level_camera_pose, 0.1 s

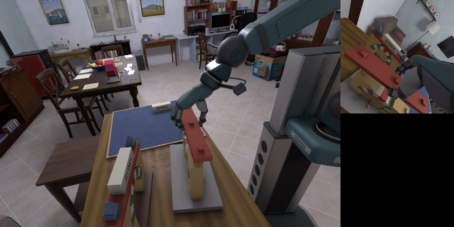R 36 312 423, -1 100 4, -100 -1 -9, 43, tips 14 16 124, 21 73 126, 5 74 124. Base. Camera 589, -5 53 85, 100 9 0
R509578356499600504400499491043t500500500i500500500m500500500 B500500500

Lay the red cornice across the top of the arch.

R509583363498600504400498496028t501519496i500488498m500493498
